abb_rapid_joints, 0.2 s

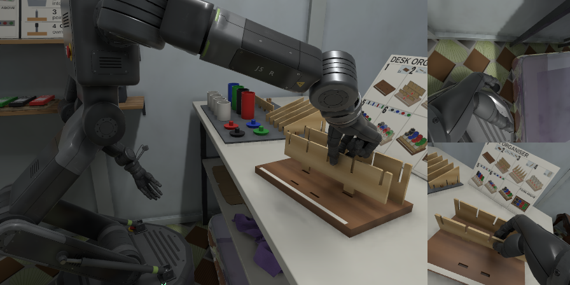R joints 87 105 -104 80 137 -41 -40, 331 -633 847, 9 28 -96, 99 -11 6, 0, tips 14 39 124, 23 54 126, 6 54 125, -10 43 56, -22 41 51. L joints -20 3 5 65 59 -22 48, 218 192 410, 46 -74 -48, -18 -61 77, 96, tips 15 12 123, 21 -106 124, 4 -106 125, -13 -107 122, -28 -104 102. Torso joints 248. Base. Camera -178 -988 1091, 48 81 -34, 86 -51 -1
T_ROB_R: MoveAbsJ [87.1,105.3,-104.2,80.3,137.1,-41.3,-39.8], vmax, fine, tool0;
T_ROB_R: g_MoveTo 0.0;
T_ROB_R: Set_thumb [14.3,39.1,124.3];
T_ROB_R: Set_index [23.4,53.5,126.2];
T_ROB_R: Set_middle [5.8,54.4,125.1];
T_ROB_R: Set_ring [-9.9,43.3,55.8];
T_ROB_R: Set_little [-21.7,41.3,51.2];
T_ROB_L: MoveAbsJ [-19.8,2.9,4.6,65.1,59.2,-21.9,48.2], vmax, fine, tool0;
T_ROB_L: g_MoveTo 96.0;
T_ROB_L: Set_thumb [15.1,12.0,123.1];
T_ROB_L: Set_index [21.1,-105.7,124.2];
T_ROB_L: Set_middle [4.0,-106.2,125.3];
T_ROB_L: Set_ring [-12.5,-106.9,121.5];
T_ROB_L: Set_little [-28.1,-104.4,102.2];
Set_torso [248.0];
Set_base [0.0,0.0,0.0];

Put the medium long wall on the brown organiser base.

T_ROB_R: MoveAbsJ [87.0,105.3,-104.1,80.6,136.9,-41.1,-39.4], vmax, fine, tool0;
T_ROB_R: Set_thumb [16.6,56.3,117.6];
T_ROB_R: Set_index [21.2,43.6,122.4];
T_ROB_R: Set_middle [6.0,47.1,122.0];
T_ROB_R: Set_ring [-10.1,43.6,55.6];
T_ROB_R: Set_little [-21.0,40.5,52.0];
T_ROB_L: Set_thumb [15.0,11.9,123.1];
T_ROB_L: Set_index [21.1,-105.6,124.3];
Set_base [0.0,0.1,0.0];
